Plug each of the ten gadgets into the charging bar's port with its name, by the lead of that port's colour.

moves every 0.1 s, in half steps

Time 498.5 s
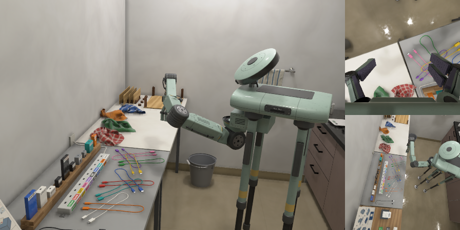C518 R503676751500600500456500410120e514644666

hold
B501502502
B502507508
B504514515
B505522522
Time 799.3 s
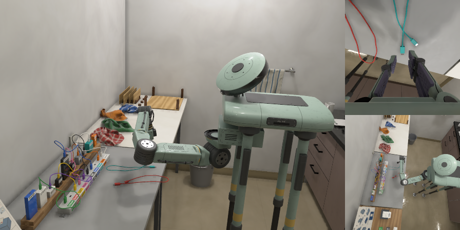C518 R478712695514599503480500598030e478668605

R494580500500502500500e498538493
R496580501500504500500e497540497
R500564500
R504544501
R504524501
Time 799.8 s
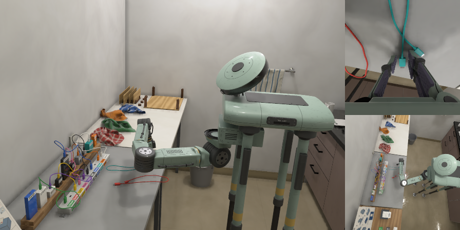C518 R478728695514599503482500598029e477677604

hold
R500502500
R500502500500500500470
hold
hold
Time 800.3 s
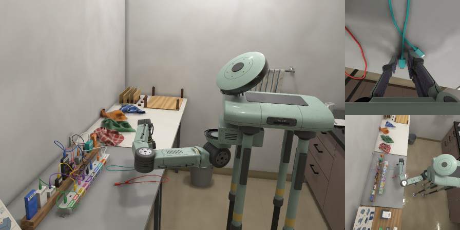C518 R478729696514599503482499598026e477678604

hold
hold
hold
hold
hold
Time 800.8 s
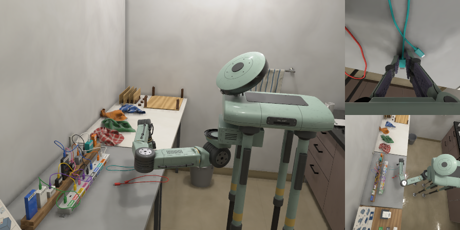C518 R478729696514599503482499598016e477678604

hold
hold
R500466500499502504500
R500428500497506510500e500452506
R502402499495512517500e503428513
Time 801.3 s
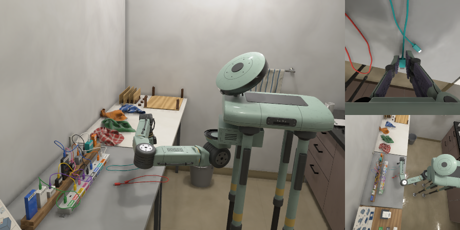C518 R478719695509600502485500599016e477673605

R502398499493516525500e506422516
R501398496494520529500e511420513
R501408496495522532500e514428508
R502416494495522532500e516438502
R502418494497522532500e518442501
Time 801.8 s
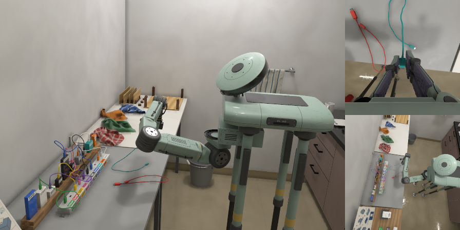C518 R479693694480598498504503600016e480653607

R502422494500522531500e521448498
R502422494500522531500e523452492
R502422494499520533500
R502422494501520532500
R502422494501522532500
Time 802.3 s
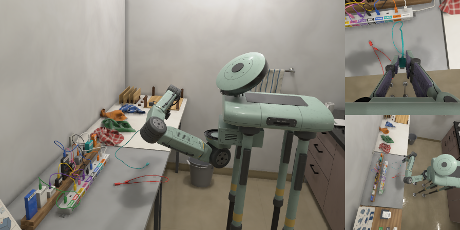C518 R479672693452588506523506597016e486641605

R500422494501520532500e524470480
R499422496503520532500e525474478
R501426496503520532500
R501454496501512519500
R501484498500504508500
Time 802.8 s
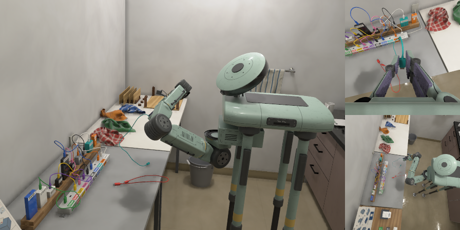C518 R480655691434574516535512593016e491636600

hold
hold
R501466498503508513500
R501430496503516526500
R502410494503518534500
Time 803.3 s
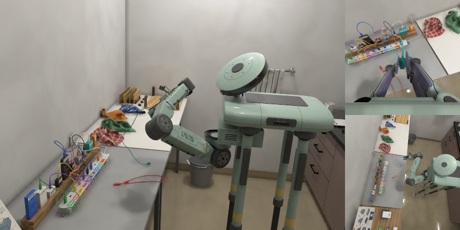C518 R480645691427564522541515590016e493635598

R501406496502518536500e521486479
R501402498502518536500e522484481
R501394498502516536500
R501396498501514534500
R502400499501514534500
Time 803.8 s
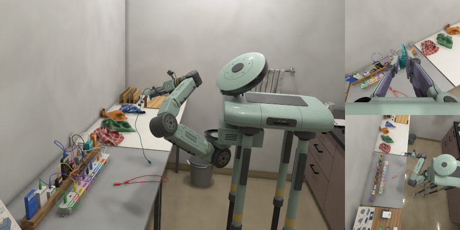C518 R480618690414538535547529583016e497631594

R507412506501514534500
R513430514502512530500
R515442519504512524500
R517450519503512519500
R515460519503508513500
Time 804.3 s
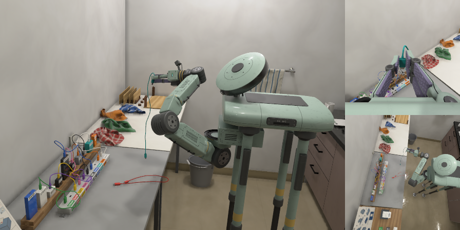C518 R484600694413518545548538579016e499629594

R514472516502504509500
R512496516500504506500
R512522516501504504500
R514540516
R515548519500502500500
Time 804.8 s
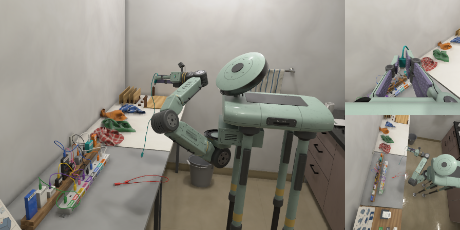C518 R487602698413513548549540578016e499628596

R517558521497500497500
R515568521496498493500
R509582513494496486500
R501596504491494479500e495500509
R492602498489492474500
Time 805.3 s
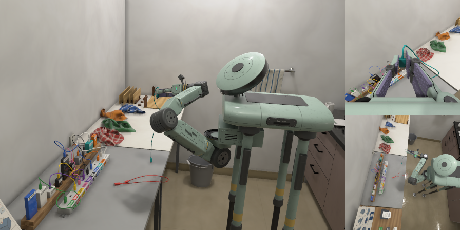C518 R490626702414526544551538577016e497628599

R483602495489490474500
R462594489491488479500
R438580483496484486500
R420558475498484491500
R408542472501484496500
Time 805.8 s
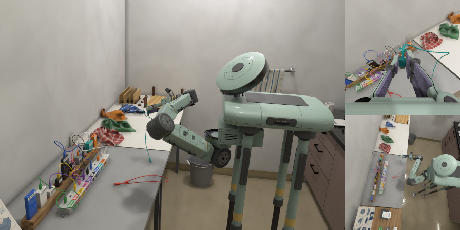C518 R474647698414541530545535582016e494634597

R403532468504484501500e487548471
R403528468503484505500e477560477
R401530468504486507500
R402528470504486507500
R402528470506488510500
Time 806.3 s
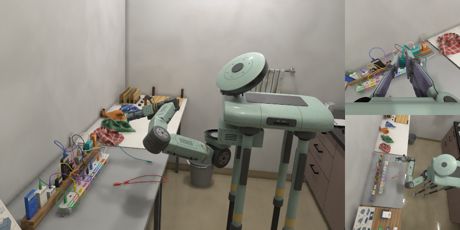C518 R448655690409536520532534589016e491647590

R403532468506488510500
R409544470506488510500
R416558472507490512500
R431574478509492513500
R449586483507492510500
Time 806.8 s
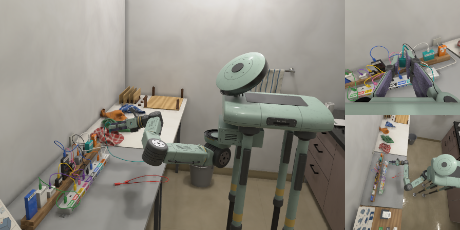C518 R426672683404526513520530593016e489659585

R462596489508492508500
R475600493510494509500
R483602495514496508500
R485604496517496505500
R488598497525496501500
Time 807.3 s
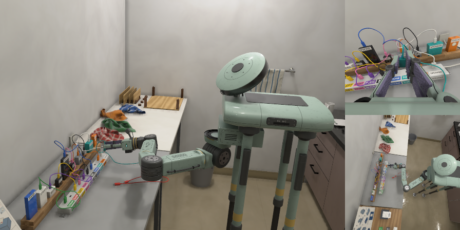C518 R420699681402518510514519597016e486678585

R488592499529496500500
R469572500527498499500
R449548504521500498500
R442528506
R444512507504500499500
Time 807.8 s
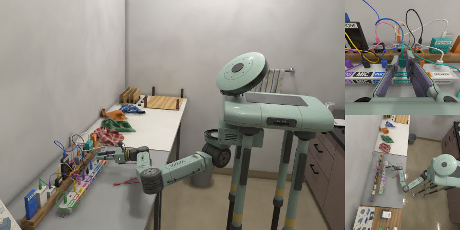C518 R409714682402517512512500599016e487694586

R465502505
hold
hold
hold
hold
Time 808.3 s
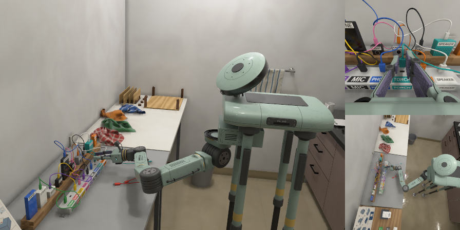C518 R406714682402517512512500599016e486694587

hold
hold
hold
R498500499
hold
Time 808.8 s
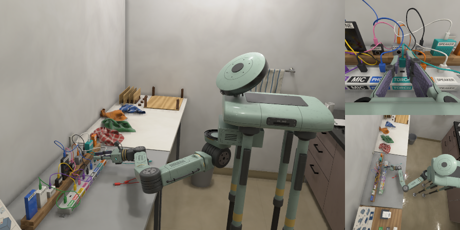C518 R406714682402517512512500599016e486694587

hold
hold
hold
hold
hold
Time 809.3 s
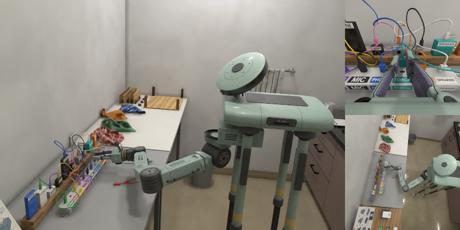C518 R406714682402517512512500599016e486694587

hold
R502506501
R501512502
R499514502
R500514500
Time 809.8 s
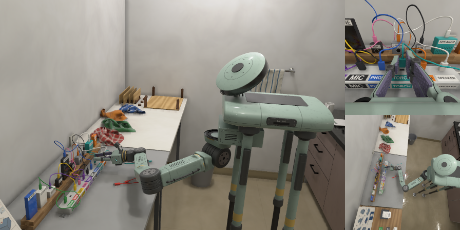C518 R406716682402517512512500599016e486695587

R500512500
R500512500
R500516500
R500524500
R500530500
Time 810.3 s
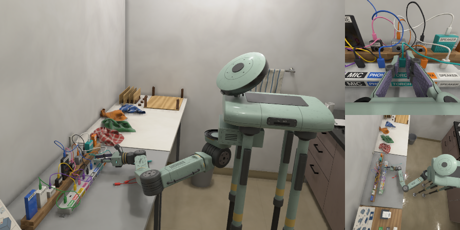C518 R406718682402515512512500599016e486697588

R500534500
R500530500
hold
hold
R498514501
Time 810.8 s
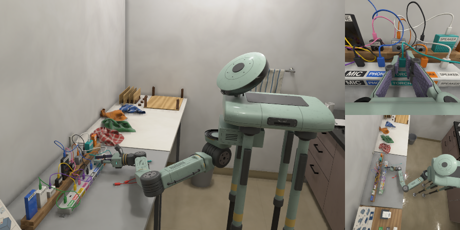C518 R406719682402514512512499599016e487699588

R498500501496500491514
R499498502498500493500
hold
R500496500
hold
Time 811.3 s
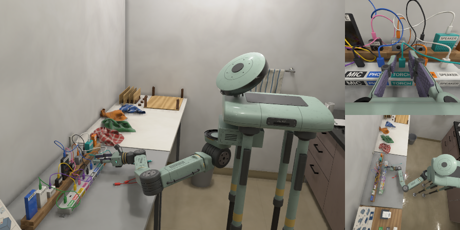C518 R406719682402517512512500599030e486697588

hold
hold
hold
hold
hold
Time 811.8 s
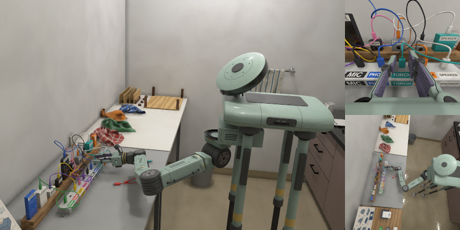C518 R406719682402517512512500599030e486697588

hold
hold
hold
hold
hold
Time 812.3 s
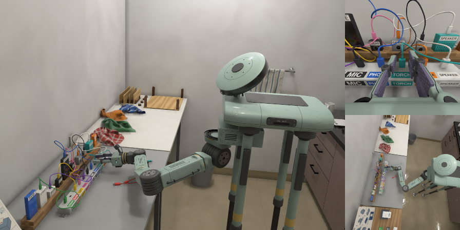C518 R406719682402517512512500599030e486697588

hold
hold
hold
hold
hold
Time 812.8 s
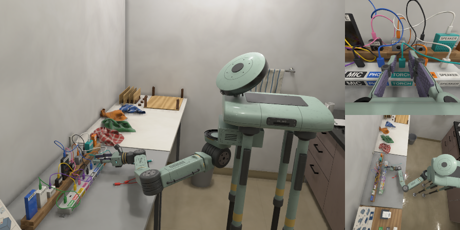C518 R406719682402517512512500599030e486697588

hold
R532492497500500500495
R564482495499500496500
R572462502498496485500
R570446511497492474500
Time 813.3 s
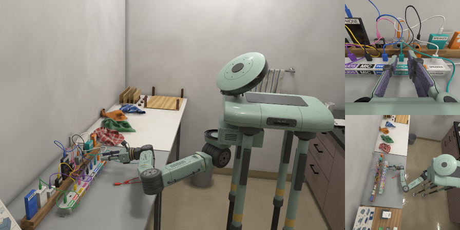C518 R418713682404525510511500599025e487695586

R559442519497490468500
R550442522498490464500
R543450525498488464500
R540460526498488464500e469460558
R544470529498490462500e475440553
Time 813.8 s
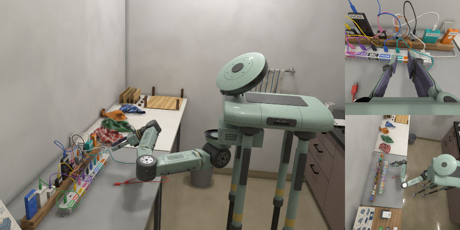C518 R431700688416555501501500600025e480685598

R546476528500490463500e481426551
R544484527502488465500e487428544
R544492527502488465500e493432540
R546498528502488463500e497434539
R548504528502488463500e500438535
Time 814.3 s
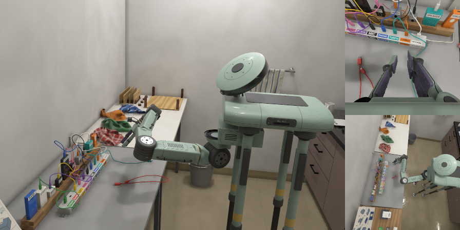C518 R442697695437577494491500600025e477666610

R548508528504488464500e504444530
R548512528506490464500e507450527
R548512528506490464500e508454523
R546512528506488464500e502476523
R546514528508488465500e493506523
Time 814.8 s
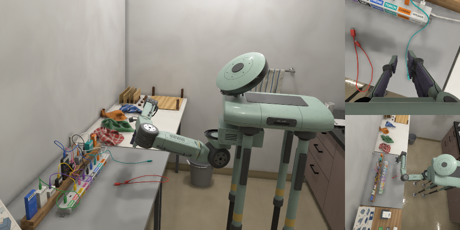C518 R455700703466594493481500598025e478653617

R545516525508488465500e489528518
R545518525510488465500e489532518
R543518525510488465500
R543520525510488465500
R540520522511488468500
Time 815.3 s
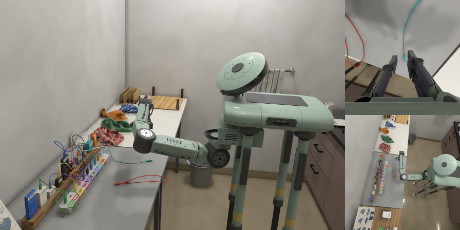C518 R469705710501600500469500595025e475662622

R532518517510490474500
R523516513508492479500
hold
R502504501501498496500
R500500500
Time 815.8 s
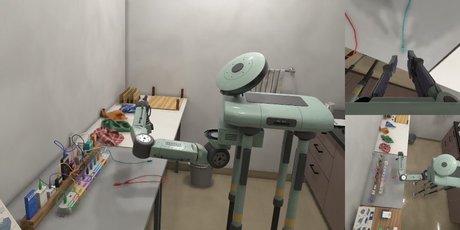C518 R473708713513599505464500593025e474668622

hold
hold
hold
hold
hold
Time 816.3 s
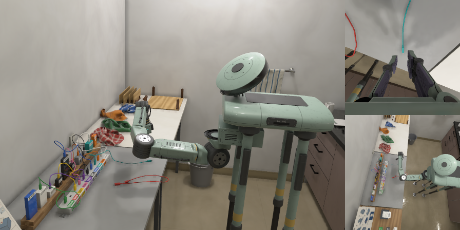C518 R473708713513599505464500593025e474668622

hold
R500530500500498500497e500510494
R498560501e498524491
R498578501500496500500e496538491
R499580502500496500500e498540493
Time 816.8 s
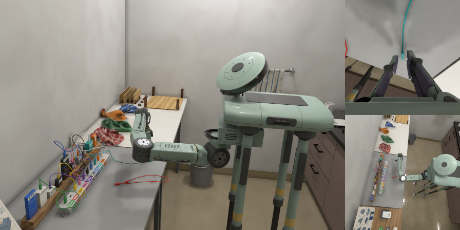C518 R472719713513599505462500593022e473673621

R501566502
R504548501500498500500
R504522501
R502506501
hold
R500502500500500500478
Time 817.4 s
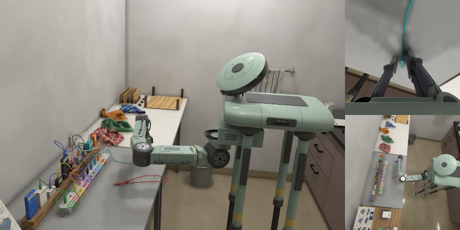C518 R473729713513599505460500592022e473679620

hold
hold
hold
hold
hold
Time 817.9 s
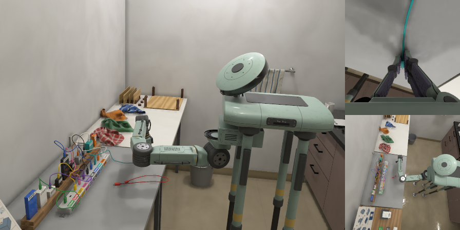C518 R473729713513599505460500592008e473679620

hold
hold
hold
hold
R501468502504500501500
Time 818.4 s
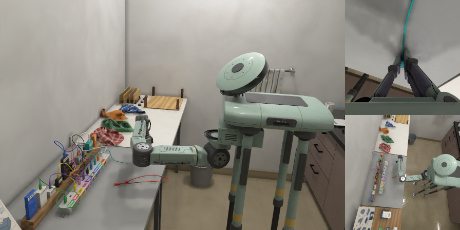C518 R473729713513599505460500592007e473679620

R505434504510500503500e503470490
R514418510519498505500e505472474
R522424519528498510500e507482469
R526434524534498512500e508494465
R528446527534500512500
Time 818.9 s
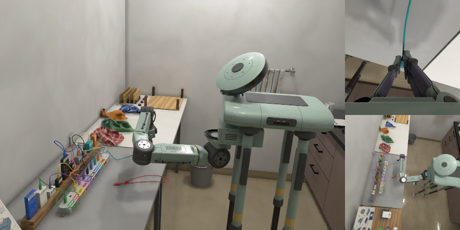C518 R476712716507597522460483590007e475673614

R528460527535500510500
R528476527535500510500
R527494528536500512500
R529512529534500512500
R529530529534500512500
